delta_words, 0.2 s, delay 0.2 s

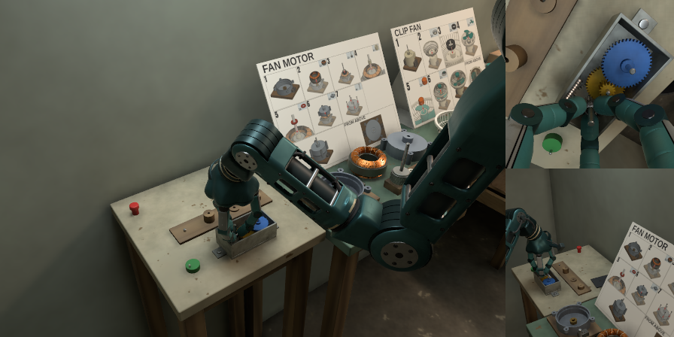R -41 560 585, 0 100 0, 64 0 -77, 9, tips 0 -13 152, 12 7 153, -11 6 153. Base. Camera 606, 0 57 82, 100 1 0

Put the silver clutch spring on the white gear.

R right 0 open 6t500497500i503501500m498501500 B500500500
